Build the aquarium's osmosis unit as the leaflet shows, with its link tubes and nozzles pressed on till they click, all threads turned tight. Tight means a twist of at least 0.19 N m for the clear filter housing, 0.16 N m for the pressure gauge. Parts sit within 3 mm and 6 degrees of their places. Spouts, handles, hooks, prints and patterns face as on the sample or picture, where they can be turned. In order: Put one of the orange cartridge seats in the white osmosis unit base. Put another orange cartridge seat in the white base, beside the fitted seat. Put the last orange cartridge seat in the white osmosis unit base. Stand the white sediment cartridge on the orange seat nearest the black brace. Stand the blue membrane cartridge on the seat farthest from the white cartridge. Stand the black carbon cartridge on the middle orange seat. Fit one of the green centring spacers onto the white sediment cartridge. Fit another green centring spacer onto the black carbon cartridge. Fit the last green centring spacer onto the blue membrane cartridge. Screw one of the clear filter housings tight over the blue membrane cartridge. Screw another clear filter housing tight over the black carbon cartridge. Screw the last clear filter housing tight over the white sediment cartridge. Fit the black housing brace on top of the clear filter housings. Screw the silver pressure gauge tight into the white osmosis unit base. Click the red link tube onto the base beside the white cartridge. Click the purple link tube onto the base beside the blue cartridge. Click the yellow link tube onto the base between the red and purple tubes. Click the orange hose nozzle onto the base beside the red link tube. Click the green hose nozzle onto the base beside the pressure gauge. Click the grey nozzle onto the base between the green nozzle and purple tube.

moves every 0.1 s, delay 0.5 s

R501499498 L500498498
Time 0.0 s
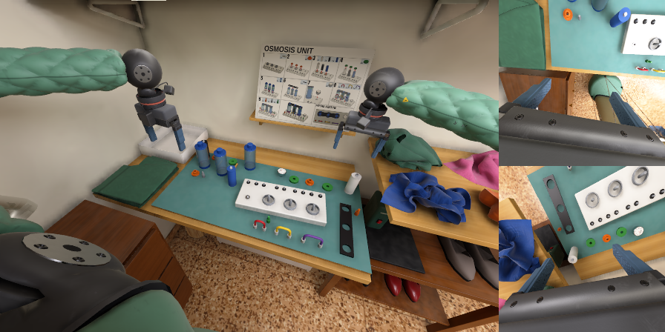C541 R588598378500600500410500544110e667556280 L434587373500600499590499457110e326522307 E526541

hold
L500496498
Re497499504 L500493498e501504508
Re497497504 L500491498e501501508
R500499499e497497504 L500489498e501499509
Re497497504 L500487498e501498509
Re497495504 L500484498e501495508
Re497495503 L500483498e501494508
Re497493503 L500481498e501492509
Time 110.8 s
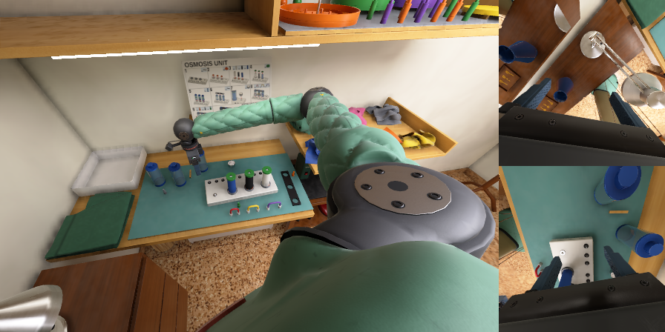C546 R428664401500600501447500585080e552583403 L339585219501600500573500568110e363519094 E457546

R447495510501478501500
R449496510501481501500
R455496509500485500500
R465499507500490500500
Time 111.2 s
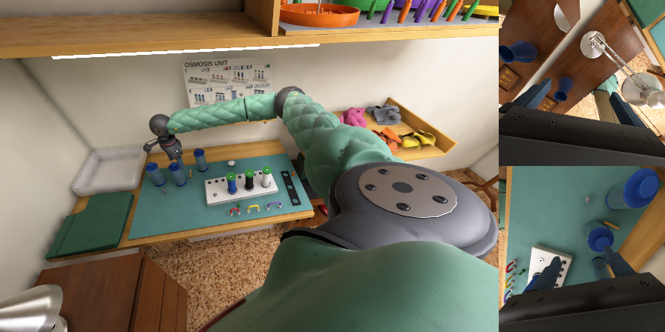C546 R405662406501600500418501557080e529584403 L339585219501600500573499568110e363519094 E457546

R479503504501495501500
R493507502501498501500
R501506501
R502504500
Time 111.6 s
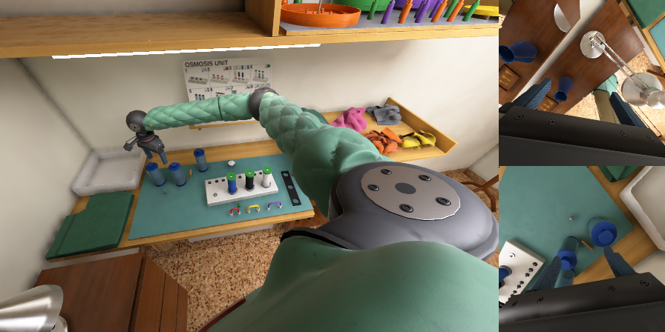C546 R385661409500600500406500533080e507583399 L340585219501600500573500568110e363519094 E457546

hold
hold
hold
R501506499
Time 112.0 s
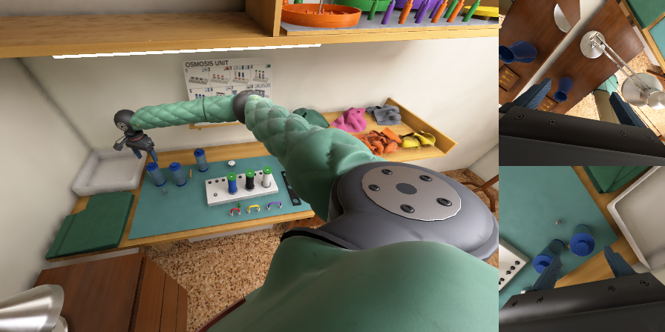C546 R377663411500600500404500526080e502584397 L340585219501600500573499568110e364519094 E457546

R501514499
R501522500
R501525500
R502527499
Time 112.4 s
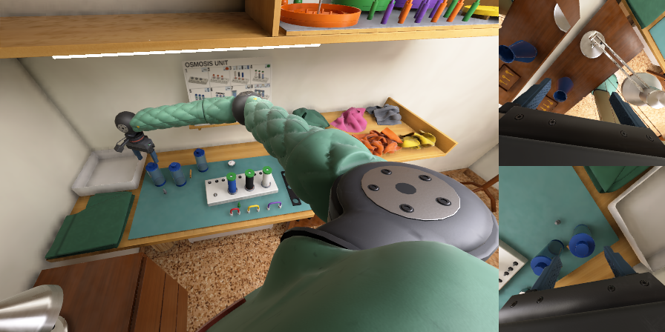C546 R376664411500600500404500526080e501585396 L340585219501600500573499568110e363519094 E457546

R502522500
R502514500
R502508499
R502504499
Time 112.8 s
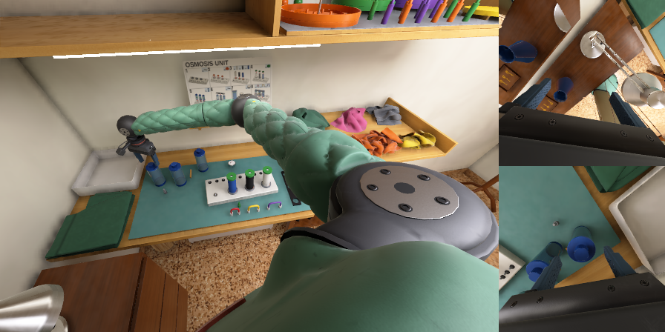C546 R376672411500600500404500526080e499589395 L340585219501600500573499568110e364519095 E457546

R502502500
hold
R501499500
R501498500500500500471
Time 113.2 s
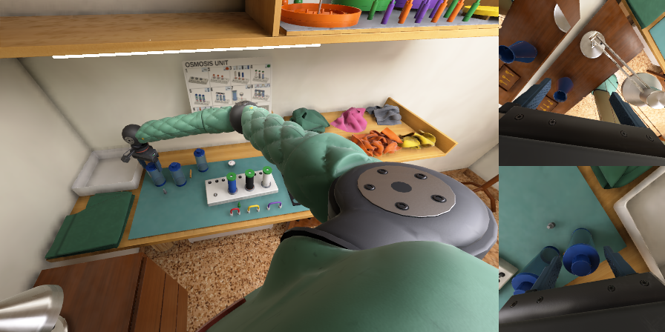C546 R376681411500600500404500526080e498593393 L340585219501600500573499568110e364519094 E457546

hold
hold
hold
hold
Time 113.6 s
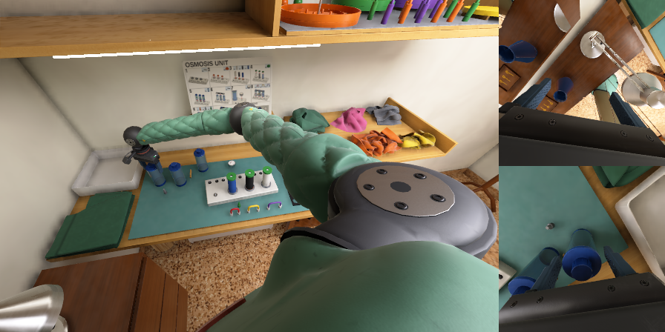C546 R376682411500600500404500526080e498593393 L340585219501600500573499568110e364519095 E457546

hold
hold
hold
R502498499
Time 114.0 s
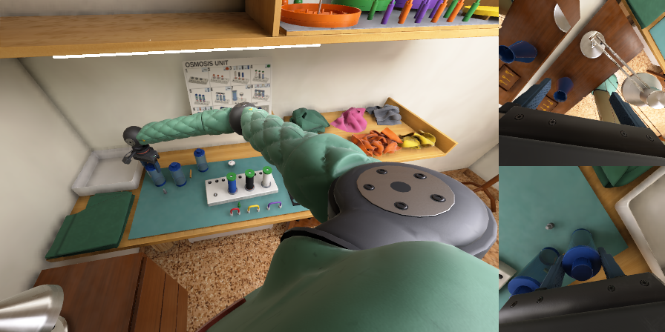C546 R376682411500600501404500526059e498593393 L340585219501600500573499568110e364519094 E457546

R503498499
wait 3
R501488500
R501476500
R502462500
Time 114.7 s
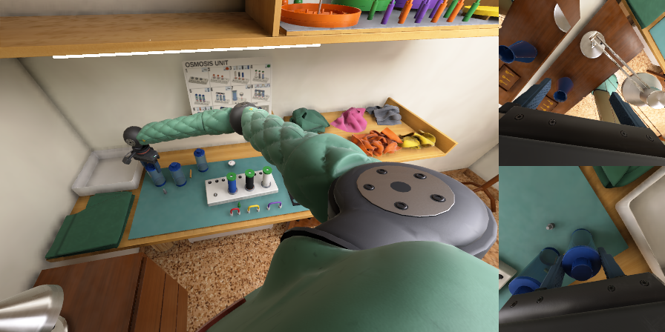C546 R377682411500600500404500526059e499593393 L340585219501600500573499568110e364519094 E457546

R504452499
R507444500
R511446498
R518449497
R525453495
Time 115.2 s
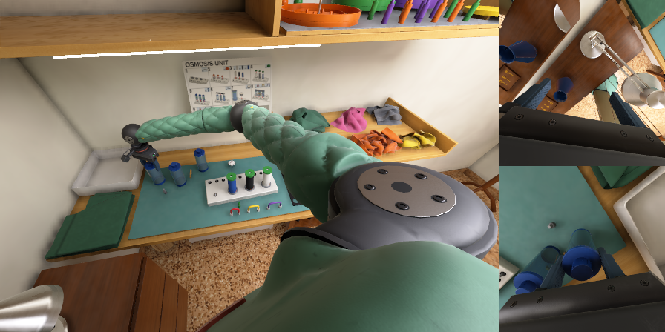C546 R377676411500600501404500526059e500589395 L340585219501600500573499568110e364519094 E457546

R534457495499496500500
R540465493499490500500e532482510
R547475492500484500500
R552482491500479500500
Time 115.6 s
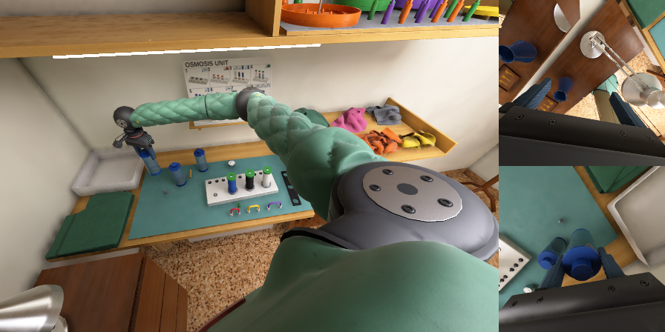C546 R381651410500600501404500526059e507578400 L340585219501600500573499568110e364519094 E457546

R554491490499475500500
R554496490499473499500
R555501490500470499500
R554503490500469499500
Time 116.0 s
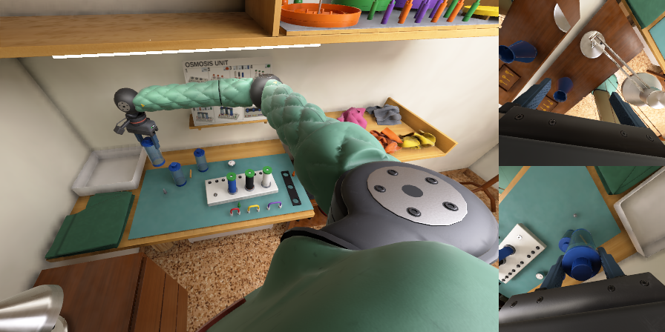C546 R397635407499600501401499513059e524569405 L340584219501600500573499568110e364519094 E457546

R554503490500469500500
R554503490500469500500
R555503490500469499500
R554503490500470499500e544493492
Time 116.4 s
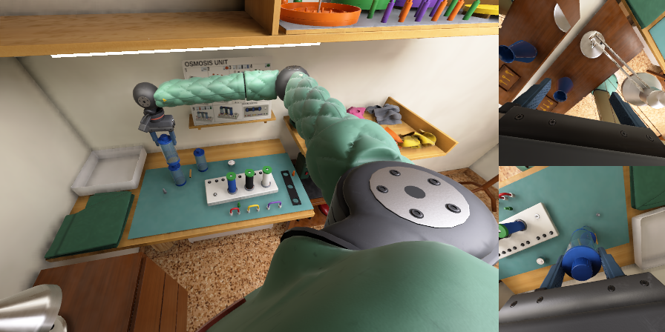C546 R416633403499600501402500479059e546567406 L340584219501600500573499568110e363519094 E457546

R555503491500471499500
R554503491499473500500
R553503490499476500500
R551502490500479500500
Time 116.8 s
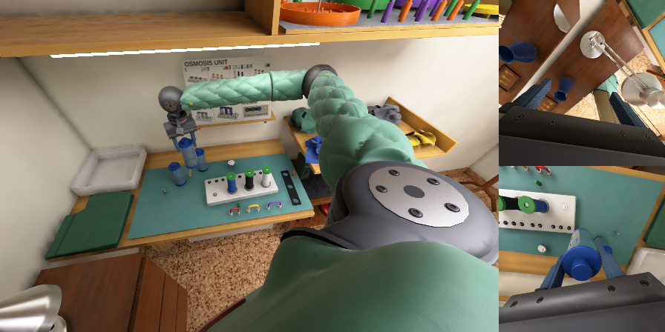C546 R441634399499600501425500434059e567566404 L339584219501600500573499568110e363519094 E457546

R542503492500484499500
R532505494500490499500
R518507496500496500500
R508508498500499500500
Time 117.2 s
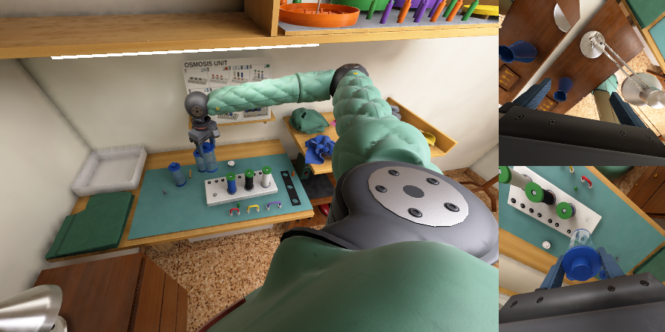C546 R461637395499600501454500411059e590564398 L339585219501600500573499568110e362519095 E457546

R502506499
R501503500
hold
hold
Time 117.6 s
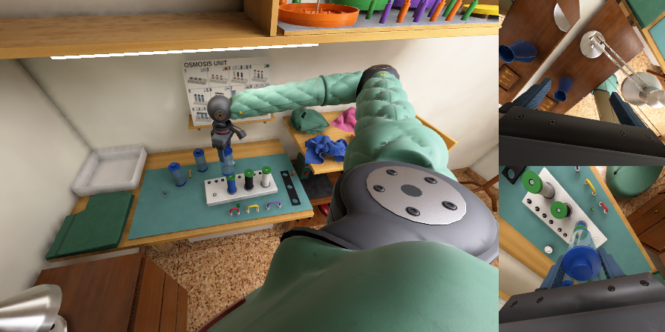C546 R477639392499600501473501404059e602563393 L338584220501600500573500568110e361520095 E457546

hold
R501504498
R500510497
R500515498
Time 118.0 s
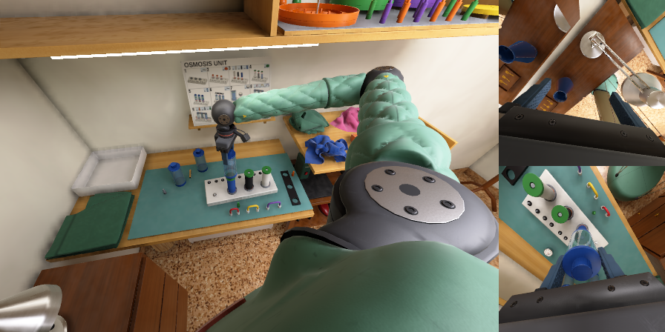C546 R478642392500600501473501404059e602564392 L339585219501600500573499568110e362520095 E457546

R500517500
R501524500e490505504
R501532499
R501536499
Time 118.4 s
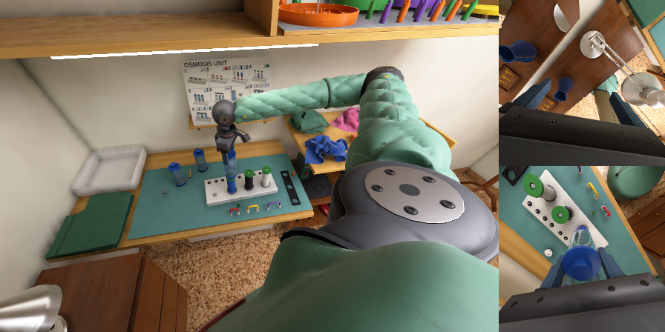C546 R477643392500600501473501404059e602565393 L339584219501600500573500568110e361520095 E457546

R501537499
R501531500
R501525499500501500500
R501516499500507501500
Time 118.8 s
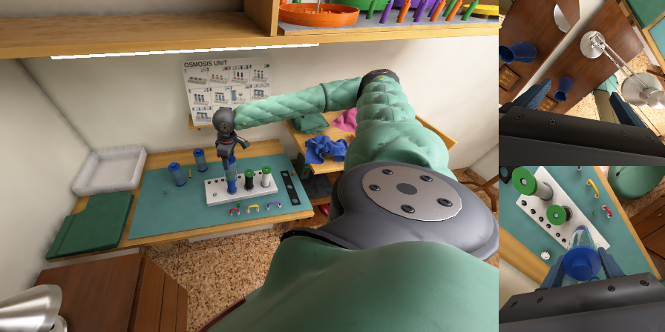C546 R477652392500600501473501404059e600567393 L339584219501600500573499568110e362520095 E457546

R502509499500514500500
R501504499500518500500
R501502499500517500500
R501500498501511500500
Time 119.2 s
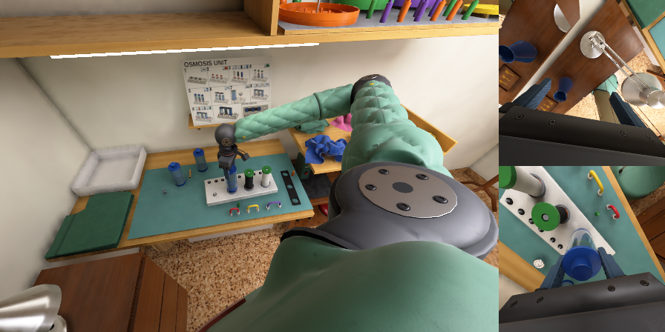C546 R477667392500600501473500404059e597572394 L339584219501600500573500568110e362520095 E457546

hold
hold
R501501498501523500500
R502501498500546501500e498503500
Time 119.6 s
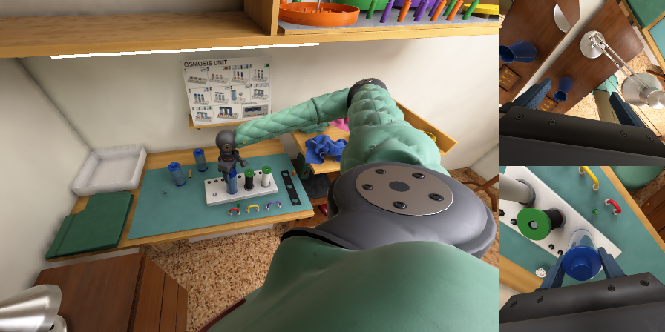C546 R477672392500600500454500411059e596573394 L339584219501600500573500568110e362520095 E457546

R502501498500555501500
R501501498500556500500
R501501498500555501500
R501501498500557501500
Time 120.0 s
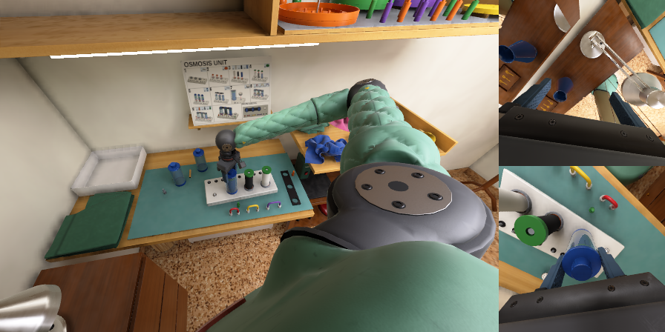C546 R477672392500600500445500416059e596574394 L339584219501600500573500568110e362520095 E457546

R501501498500555500500e497504501
R501501498500555501500
R501501498500556501500
R501501498500557501500
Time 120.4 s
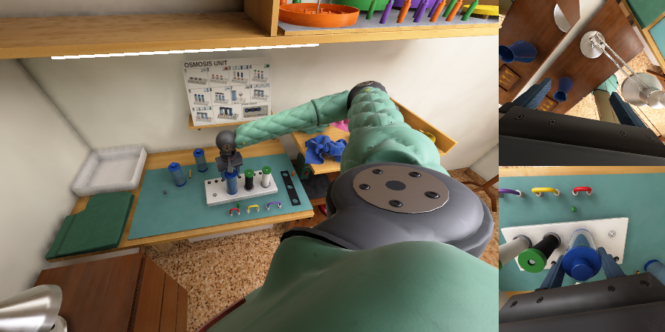C546 R477672392500600500400500493059e597576393 L339585219501600500573500568110e362520095 E457546

R501501498500556501500
R501501498500555501500e497505500
R500501498500555501500
R500501498500555501500
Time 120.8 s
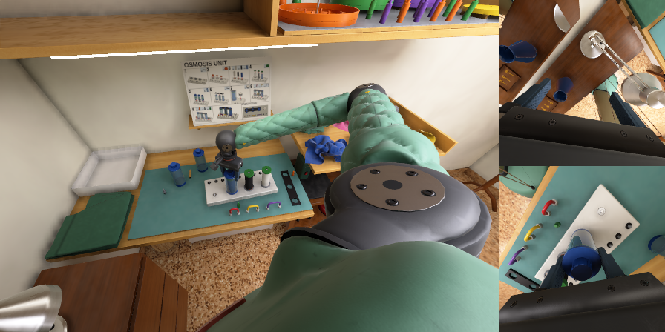C546 R477672392500600500420500560059e597578393 L339585219501600500573500568110e361520095 E457546

R500501498500556501500
R500501498500555501500e497506500
R500501498500557501500
R500501499500556501500
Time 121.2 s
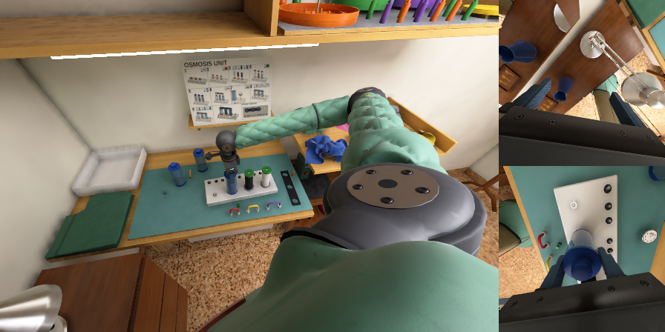C546 R477672392500600500490500600059e598580392 L339585219501600500573500568110e361520095 E457546

R500501499500556501500
R501501499501556501500e496505500
R501501499501556501500
R501501499500555501500
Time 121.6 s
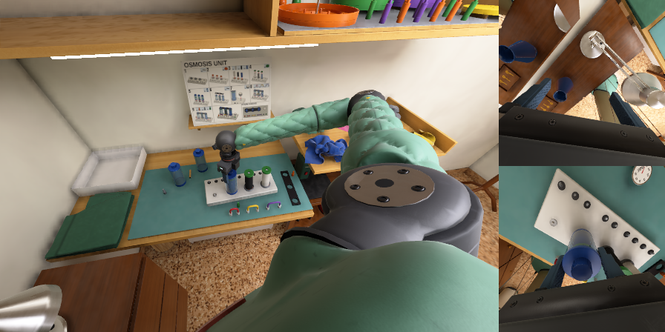C546 R477672392500600500566500575059e598582391 L339584219501600500573500568110e361520095 E457546

R501501499500557501500
R501501499500556501500
R501501499500555501500e497505500
R501501499500551501500
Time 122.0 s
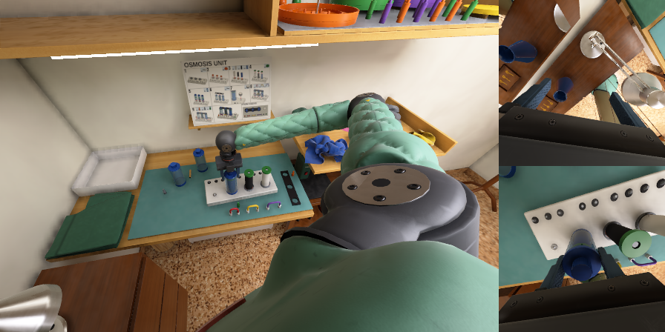C546 R477673392500600500600500492059e599584391 L339585219501600500573500568110e361520095 E457546

R501501499501534501500
hold
hold
hold
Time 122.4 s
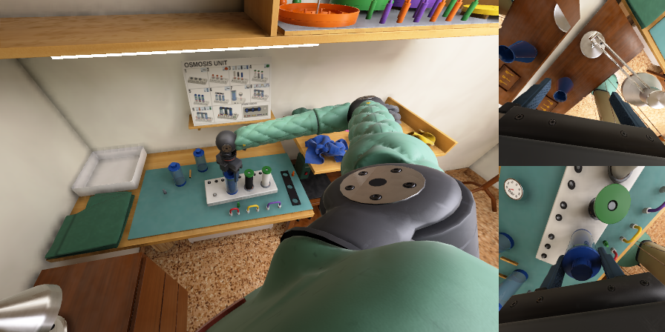C546 R477673392500600500569500428059e600586390 L339585219501600500573499568110e362520095 E457546

R501501499501498501510
R501501499501493501509
R501501499501475500500
R501500499501455500500
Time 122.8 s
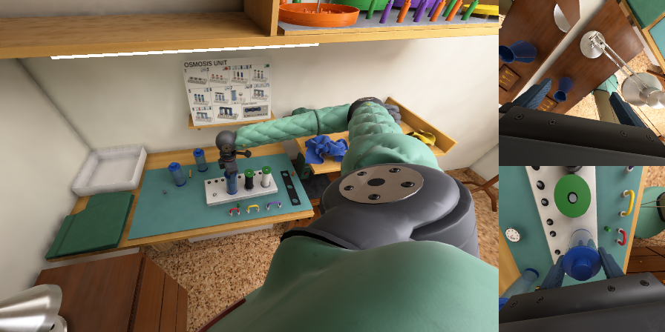C546 R477673392500600500536500407059e600586390 L339584219501600500573499568110e361520095 E457546

R501498500500447501500
R501498500500445500500e495494504
R501499500501445500500
R501499500500446500500
